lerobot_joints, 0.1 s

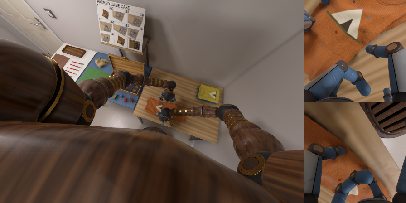R joints 26 47 -137 89 29 -57 8, 367 -22 20, 10 1 -99, -10 100 0, 78, tips 0 -49 179, 140 0 161, -2 49 178, 26 0 113. L joints 20 46 -107 69 56 -66 -21, 540 -2 76, -11 -1 -99, -11 99 0, 80, tips 0 50 179, -26 0 114, 0 -50 179, -140 0 160. Torso joints 689. Base. Head 18 69. Camera 91 17 1128, 34 11 -93, 31 -95 0
{"right_j1.pos": 26.4, "right_j2.pos": 46.5, "right_j3.pos": -137.4, "right_j4.pos": 88.8, "right_j5.pos": 28.8, "right_j6.pos": -57.5, "right_j7.pos": 7.8, "right_grip.pos": 40, "right_thumb_x.pos": 0.0, "right_thumb_y.pos": -49.3, "right_thumb_z.pos": 178.7, "right_index_x.pos": 140.1, "right_index_y.pos": 0.0, "right_index_z.pos": 160.9, "right_middle_x.pos": -2.1, "right_middle_y.pos": 48.6, "right_middle_z.pos": 178.0, "right_ring_x.pos": 25.8, "right_ring_y.pos": 0.0, "right_ring_z.pos": 113.3, "left_j1.pos": 20.5, "left_j2.pos": 45.6, "left_j3.pos": -106.7, "left_j4.pos": 68.8, "left_j5.pos": 55.9, "left_j6.pos": -65.7, "left_j7.pos": -21.5, "left_grip.pos": 41, "left_thumb_x.pos": 0.0, "left_thumb_y.pos": 49.8, "left_thumb_z.pos": 179.1, "left_index_x.pos": -26.2, "left_index_y.pos": 0.0, "left_index_z.pos": 113.9, "left_middle_x.pos": 0.0, "left_middle_y.pos": -49.6, "left_middle_z.pos": 178.9, "left_ring_x.pos": -140.1, "left_ring_y.pos": 0.0, "left_ring_z.pos": 160.4, "t1.pos": 689.5, "forward.pos": 0.0, "left.pos": 0.0, "turn_left.pos": 0.0, "pan.pos": 18.3, "tilt.pos": 68.6}

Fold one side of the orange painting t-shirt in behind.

{"right_j1.pos": 26.2, "right_j2.pos": 46.4, "right_j3.pos": -137.4, "right_j4.pos": 88.4, "right_j5.pos": 29.0, "right_j6.pos": -57.5, "right_j7.pos": 7.7, "right_grip.pos": 41, "right_thumb_x.pos": 0.0, "right_thumb_y.pos": -49.3, "right_thumb_z.pos": 179.1, "right_index_x.pos": 139.9, "right_index_y.pos": 0.0, "right_index_z.pos": 160.9, "right_middle_x.pos": 0.3, "right_middle_y.pos": 50.1, "right_middle_z.pos": 178.9, "right_ring_x.pos": 25.8, "right_ring_y.pos": 0.0, "right_ring_z.pos": 114.1, "left_j1.pos": 20.4, "left_j2.pos": 45.2, "left_j3.pos": -106.9, "left_j4.pos": 68.6, "left_j5.pos": 55.1, "left_j6.pos": -65.3, "left_j7.pos": -20.6, "left_grip.pos": 41, "left_thumb_x.pos": 0.0, "left_thumb_y.pos": 50.1, "left_thumb_z.pos": 179.1, "left_index_x.pos": -26.2, "left_index_y.pos": 0.0, "left_index_z.pos": 113.6, "left_middle_x.pos": 0.0, "left_middle_y.pos": -50.2, "left_middle_z.pos": 179.3, "left_ring_x.pos": -140.3, "left_ring_y.pos": 0.0, "left_ring_z.pos": 160.3, "t1.pos": 689.2, "forward.pos": 0.0, "left.pos": 0.0, "turn_left.pos": 0.0, "pan.pos": 18.3, "tilt.pos": 68.6}
